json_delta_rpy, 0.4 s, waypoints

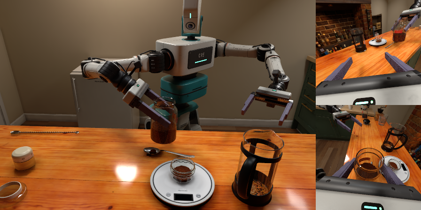R 385 -474 140, 65 48 -59, 60 -80 0, 95. L 583 -163 110, 17 -95 -26, -99 -17 0, 128. Camera 900 -990 524, -67 61 -42, 67 74 0

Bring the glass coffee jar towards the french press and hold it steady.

{"right": {"position": {"x": 95.9, "y": 109.3, "z": -0.5}, "rotation": {"roll": 0.1, "pitch": -0.1, "yaw": 8.1}, "grip": 0.67}, "left": {"position": {"x": -0.2, "y": 0.2, "z": 0.2}}}
